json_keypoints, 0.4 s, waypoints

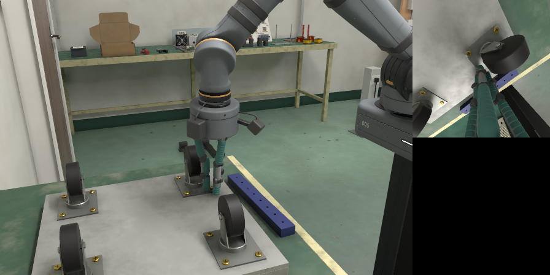R 541 -31 826, 0 -10 -100, 11 -99 10, 14. Base. Camera 754 651 1215, -26 -90 -36, -96 29 -2
{"arm": {"points": [541.4, -19.9, 945.7, 539.0, -14.4, 824.6, 542.7, -48.4, 827.9]}, "base": [0.0, 0.0, 0.000]}

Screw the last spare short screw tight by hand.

{"arm": {"points": [550.9, -21.4, 945.6, 554.1, -11.8, 824.0, 537.0, -52.6, 828.4]}, "base": [0.0, -0.1, 0.000]}
